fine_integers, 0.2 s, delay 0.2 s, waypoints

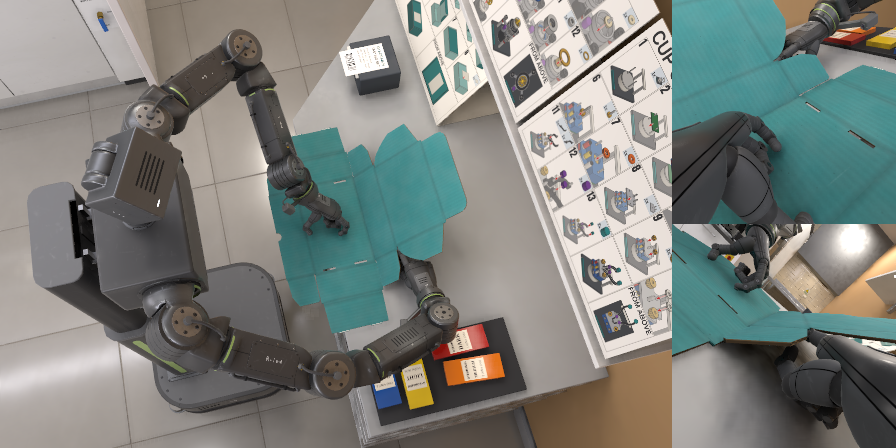R 567 -111 -12, 0 42 -91, -7 91 42, 0, tips 33 70 72, 23 121 82, 4 30 61, -8 28 56, -16 27 61. L 396 23 7, -15 -46 -87, -97 24 4, 44, tips 12 2 96, 14 -72 95, 5 -37 63, -8 -34 55, -18 -33 50. Base. Camera 306 -514 1534, 7 34 -94, 97 -23 -1
56717,-11114,-1151,-1051,30574,6695,0,3294,6960,7218,2328,12054,8155,447,2962,6078,-767,2782,5598,-1583,2687,6148,39650,2287,664,16663,-21121,3889,4373,1179,206,9576,1411,-7204,9526,524,-3650,6257,-838,-3353,5543,-1809,-3280,5006,0,0,0

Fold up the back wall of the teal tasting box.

56827,-11057,-970,-1051,30565,6682,0,3296,6967,7220,1944,11845,8416,447,2962,6066,-817,2723,5612,-1425,2710,6166,39390,2379,-523,16633,-20927,3482,4354,541,129,9568,1014,-7669,9958,524,-3647,6190,-773,-3363,5550,-1725,-3274,5024,23,63,5
